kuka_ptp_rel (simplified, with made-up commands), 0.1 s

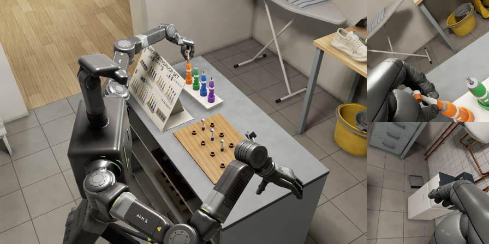R joints 93 44 -65 91 -114 90 -139, 558 -236 390, 0 0 -100, 100 0 0, 96, tips 15 -12 123, 21 106 124, 4 106 125, -13 107 122, -28 104 102. L joints 58 90 -67 45 112 -47 -24, 328 821 204, 4 2 -100, -88 -48 -4, 4, tips 15 -36 124, 24 -55 126, 6 -54 125, -10 -43 56, -22 -42 51. Torso joints 385. Base. Camera 255 -985 1398, 1 73 -68, 100 -4 -3

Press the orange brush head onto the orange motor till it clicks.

L: PTP_REL {A1 -0.29, A2 -0.06, A3 -0.23, A4 -0.02, A5 0.46, A6 0.36, A7 -0.16}
L: GRIP(0.0)
L: SET_middle({middle_x 0.1, middle_y 1.0, middle_z 0.2})
